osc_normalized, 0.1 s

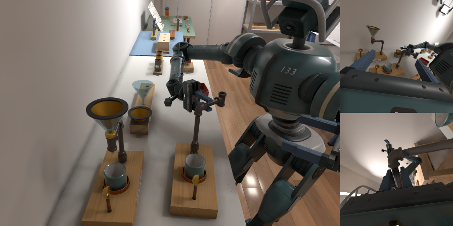R 334 -50 241, -9 99 11, -1 11 -99, 24. L 331 283 344, 40 -92 -7, -91 -40 6, 110. Base. Camera 796 559 669, -39 -75 -53, -90 44 3

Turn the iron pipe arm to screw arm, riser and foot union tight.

[0.012, -0.089, -0.012, 0.000, 0.000, 0.000, 0.57, 0.000, 0.000, 0.000, 0.000, 0.000, 0.000, -1.00, 0.000, 0.000, 0.000]
